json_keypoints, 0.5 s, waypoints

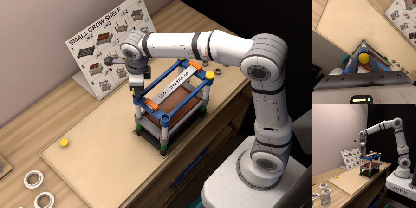R 513 163 306, 1 0 -100, 71 -70 0, 31. Base. Camera -27 625 1286, 39 -40 -83, -71 -70 0
{"arm": {"points": [512.6, 162.6, 426.0, 495.1, 180.4, 305.9, 531.3, 144.7, 306.1]}, "base": [0.0, 0.0, 0.000]}

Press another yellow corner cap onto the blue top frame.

{"arm": {"points": [512.2, 163.4, 417.2, 499.0, 176.9, 297.1, 526.6, 149.8, 297.3]}}
